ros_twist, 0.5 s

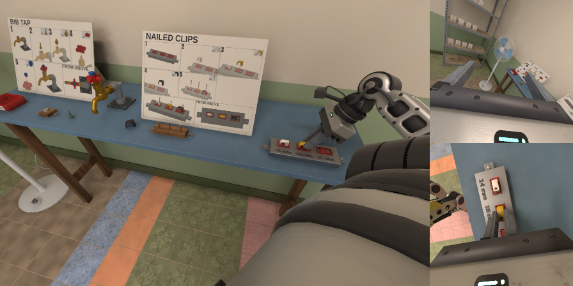R 226 -523 42, 33 24 -91, 59 -81 0, 14. L 326 499 424, 99 9 -7, 10 -97 23, 110. Head -40 44. Camera 103 -53 431, 55 -46 -70, -64 -77 0

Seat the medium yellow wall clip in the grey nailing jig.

right_twist: {linear: {x: 0.000, y: 0.000, z: 0.000}, angular: {x: 0.00, y: 0.00, z: 0.00}}
right_gripper: {position: 0.025}
left_twist: {linear: {x: 0.000, y: 0.000, z: 0.000}, angular: {x: 0.00, y: 0.00, z: 0.00}}
left_gripper: {position: 0.110}
head: {pan: 0.00, tilt: 0.00}
